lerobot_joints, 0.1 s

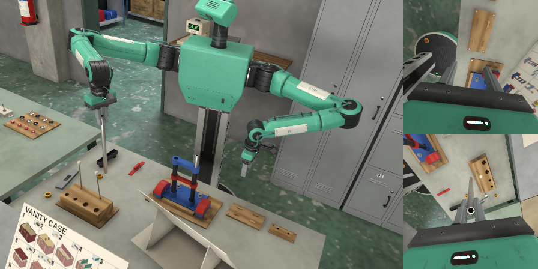R joints 112 56 -104 102 -77 92 -18, 574 -324 449, 0 -1 -100, 89 -45 0, 15. L joints 92 63 -113 135 75 -74 -28, 387 258 241, 0 -1 -100, 98 -21 0, 60. Torso joints 715. Base. Camera 1537 269 1141, -82 -16 -55, -26 96 10
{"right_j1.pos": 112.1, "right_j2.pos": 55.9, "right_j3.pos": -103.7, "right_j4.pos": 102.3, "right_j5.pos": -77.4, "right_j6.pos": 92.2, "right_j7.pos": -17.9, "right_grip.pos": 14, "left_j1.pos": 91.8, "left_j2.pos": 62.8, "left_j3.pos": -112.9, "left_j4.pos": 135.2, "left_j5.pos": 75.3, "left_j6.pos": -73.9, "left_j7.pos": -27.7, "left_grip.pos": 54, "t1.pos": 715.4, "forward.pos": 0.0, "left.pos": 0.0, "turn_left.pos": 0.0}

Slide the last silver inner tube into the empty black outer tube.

{"right_j1.pos": 113.4, "right_j2.pos": 53.0, "right_j3.pos": -101.5, "right_j4.pos": 105.7, "right_j5.pos": -74.6, "right_j6.pos": 93.4, "right_j7.pos": -11.2, "right_grip.pos": 0, "left_j1.pos": 91.8, "left_j2.pos": 62.8, "left_j3.pos": -112.9, "left_j4.pos": 135.2, "left_j5.pos": 75.3, "left_j6.pos": -73.9, "left_j7.pos": -27.7, "left_grip.pos": 54, "t1.pos": 715.3, "forward.pos": 0.0, "left.pos": 0.0, "turn_left.pos": 0.0}
